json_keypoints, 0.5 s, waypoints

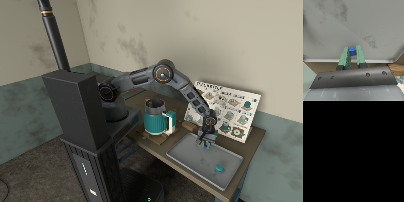R 215 -507 45, 0 0 -100, 6 100 0, 18. Base. Camera -554 -617 736, 76 45 -47, 48 -87 -6
{"arm": {"points": [214.8, -506.4, 164.8, 214.0, -525.9, 44.9, 216.4, -488.1, 44.7]}, "base": [0.0, 0.0, 0.000]}

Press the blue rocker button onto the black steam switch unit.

{"arm": {"points": [219.5, -459.8, 259.7, 226.4, -467.1, 139.7, 213.0, -452.3, 139.7]}}
